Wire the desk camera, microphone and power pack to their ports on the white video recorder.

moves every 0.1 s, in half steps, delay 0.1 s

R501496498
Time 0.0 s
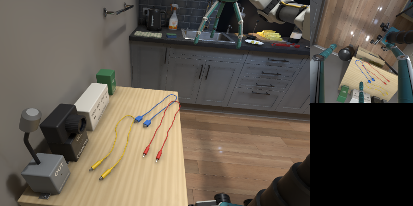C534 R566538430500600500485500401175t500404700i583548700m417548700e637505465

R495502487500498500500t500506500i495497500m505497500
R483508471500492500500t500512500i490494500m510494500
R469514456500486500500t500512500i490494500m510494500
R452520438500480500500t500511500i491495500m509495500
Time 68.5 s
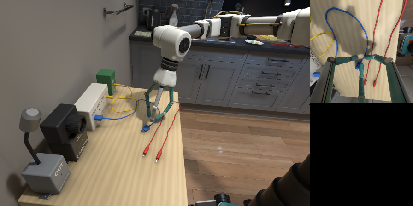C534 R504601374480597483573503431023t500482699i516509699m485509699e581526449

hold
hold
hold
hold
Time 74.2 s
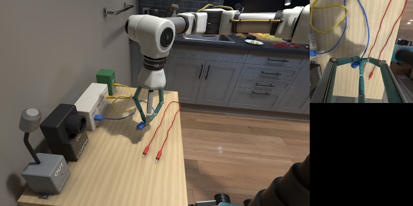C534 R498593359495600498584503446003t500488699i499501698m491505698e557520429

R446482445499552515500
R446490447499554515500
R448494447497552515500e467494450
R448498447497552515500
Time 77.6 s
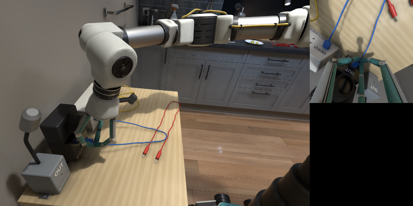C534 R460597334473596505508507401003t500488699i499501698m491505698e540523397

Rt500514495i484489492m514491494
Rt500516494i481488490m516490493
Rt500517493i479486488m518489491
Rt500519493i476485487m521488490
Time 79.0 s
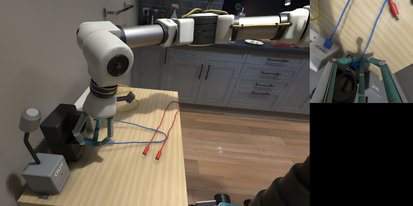C534 R459596334473596505508507401001t500489698i499501698m494505697e539522395

Rt500505499i493494497m503497499
R488496501t500506499i490494496m503496499
Ri489494495m501496499
hold
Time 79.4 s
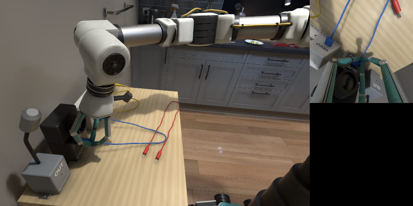C534 R457596334473596505508507401002t500489699i502501700m496506697e539522394

Rm501495499
hold
R500498498
R503498495
R505498495
R505498497i490495496
Rt500503499i496498498m499498500
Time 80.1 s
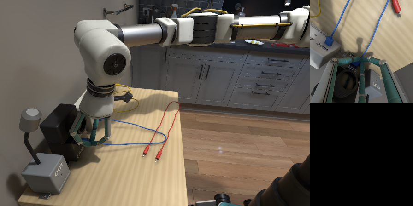C534 R457596334473596505508507401000t500489699i501500699m495506697e539522394

Rt500498500i506504500m495500502
R501500498t500495500i513508500m492502502
Rt500495501i513508501
Rm494502501
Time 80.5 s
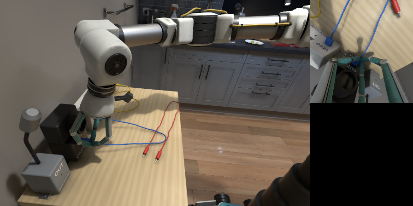C534 R457596334472596505508507401009t500487699i506503699m491507699e539522395

R503498497
R505496495m499500500
R507496494
R509498494m501500500
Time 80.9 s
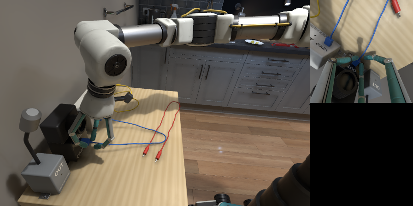C534 R457596334472596505508507401020t500483700i514508700m485508699e539522395

R511496493
R511486495
R513476495
R522464499501492498500
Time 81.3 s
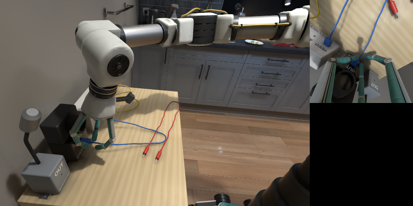C534 R459595333472596505508508401020t500483700i514508700m486508699e539522395

R537462501503482495500
R559472506508464490500
R580486509511450485500
R594496512512438483500
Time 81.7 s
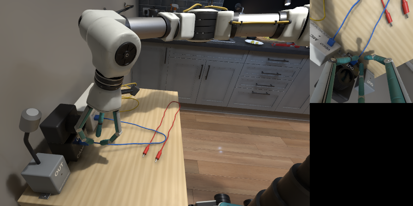C534 R464590333474596504517509402020t500483700i514508700m486508699e540519399

R598500515512434481500
R600500515512432481500
R602500512510432481500
R602500512508432482500
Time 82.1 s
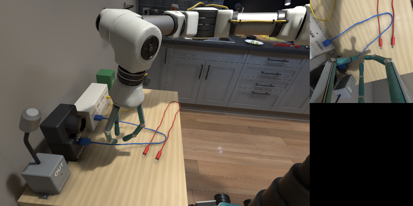C534 R480590336482598503552512416020t500483700i514508700m486508699e543519407

R600504513506432482500
R600514513506432482500
R598524513504432481500
R592536513502438483500
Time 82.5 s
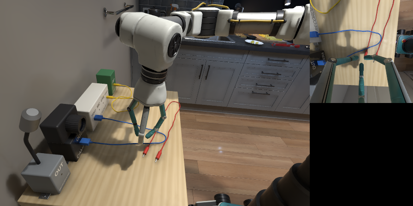C534 R498591338491600502582508443020t500483700i514508700m486508699e547519415

R579542510501446485500
R555542505500464490500
R532534503501480494500
R515522501
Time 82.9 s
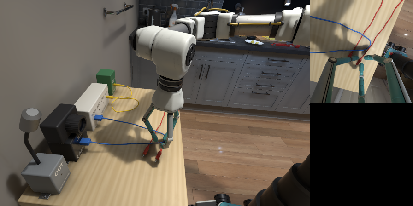C534 R512598340499600501596501473020t500483700i514508700m486508699e551523420

R506510499500496498500
R503504497500498500500
R501500498
hold
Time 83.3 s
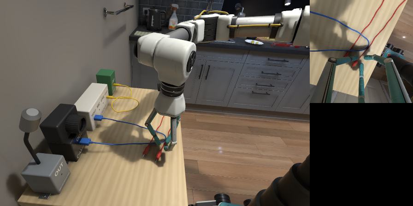C534 R514601340500600501597500477020t500483700i514508700m486508699e551525420

hold
R498502490e497496495
R494508485
R491514482
R492520485
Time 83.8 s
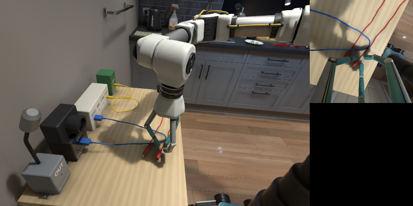C534 R513602339500600501597500477020t500483700i514508700m486508699e550524419

R496520491
R501518496t500504500i497498500m502499500
R501514498t500506500i495497500m504497500
R501510498t500506500i495497500
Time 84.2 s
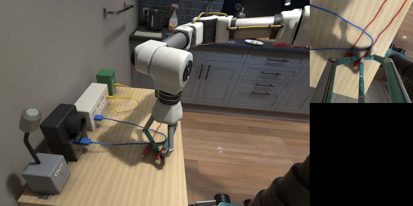C534 R512606338500600501597500477016t500486700i513507700m487508699e550526417

R501506498t500506500i495497500m504497500
R501506498t500501500i495497500m499500500
Ri494497499
R501508498t500500499i494496499m500500499
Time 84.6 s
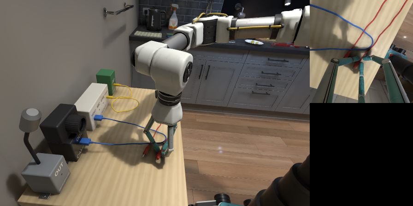C534 R512606338500600501597500477011t500489700i510506700m488507700e550526417

Ri494497499
hold
Ri495497500m499500500
hold
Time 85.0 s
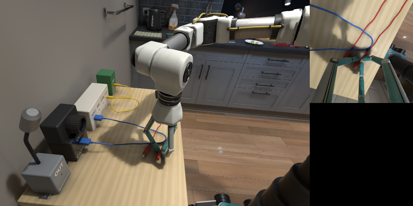C534 R512606338500600501597500477010t500488700i508505700m489507699e550526417

Ri495497500
R501504496i495497500
Ri495497500
R501502496i495497500
